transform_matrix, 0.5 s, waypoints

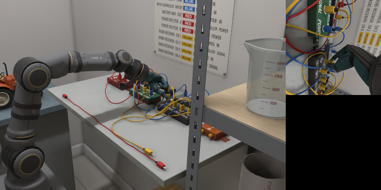R 583 -69 61, 26 -68 -69, 94 34 1, 1, tips 14 31 104, 14 50 105, 6 38 53. Base. Camera -134 -864 511, 56 73 -39, 80 -61 0
matrix: -0.227 0.939 0.258 0.583 0.647 0.343 -0.681 -0.069 -0.728 0.012 -0.685 0.061; gripper: 0.001; thumb: 0.014 0.031 0.104; index: 0.014 0.050 0.105; middle: 0.006 0.038 0.053
base: 0.000 0.000 0.000

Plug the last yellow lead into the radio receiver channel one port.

matrix: -0.227 0.939 0.258 0.583 0.647 0.343 -0.681 -0.069 -0.728 0.012 -0.685 0.055; thumb: 0.016 0.045 0.099; index: 0.016 0.035 0.099
